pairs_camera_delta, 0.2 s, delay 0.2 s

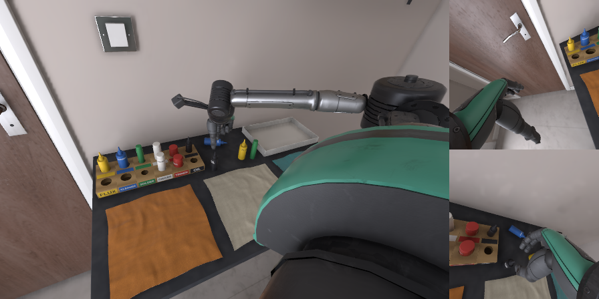R -33 -30 655, -8 77 63, 6 -63 78, 34, tips 14 23 124, 24 71 125, 6 71 125, -10 40 66, -21 39 59. L -385 150 289, -8 77 63, 77 45 -46, 96, tips 15 12 123, 21 -106 124, 4 -106 125, -13 -107 122, -28 -104 102. Base. Head -50 35. Camera 523, 8 -77 -63

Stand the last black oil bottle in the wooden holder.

R: position x=+1 y=+36 z=+26 rotation rx=+0.0 ry=+0.5 rz=+0.5 grip=-1 thumb thumb_x=+0 thumb_y=+0 thumb_z=+0 index index_x=+0 index_y=-1 index_z=+0 middle middle_x=+0 middle_y=+0 middle_z=+0 ring ring_x=+0 ring_y=+0 ring_z=+0 little little_x=+1 little_y=+0 little_z=-1 | L: position x=+0 y=+0 z=+1 | base forward=+0 left=+0 turn_left=+0.0
